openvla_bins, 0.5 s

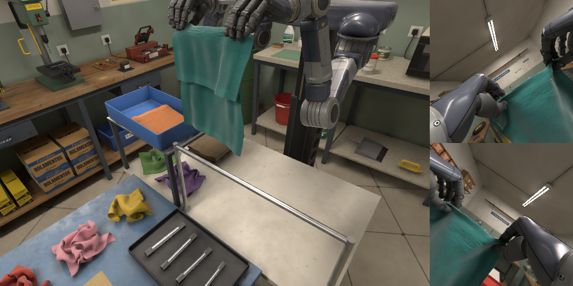R -79 -301 660, -32 92 -20, -31 -31 -90, 0, tips 16 39 124, 17 56 126, 5 53 127, -12 51 120, -28 49 109. L 41 -243 570, -63 78 3, 55 42 72, 0, tips 16 -41 123, 22 -57 126, 3 -55 125, -13 -49 122, -27 -51 109. Base. Camera 845, -5 -81 -58

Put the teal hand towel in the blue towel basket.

72 97 168 128 128 128 0 128 128 128 128 128 128 128 128 128 128 128 128 128 128 128 72 97 167 128 128 128 0 128 128 128 128 128 128 128 128 128 128 128 128 128 128 128 128 128 128
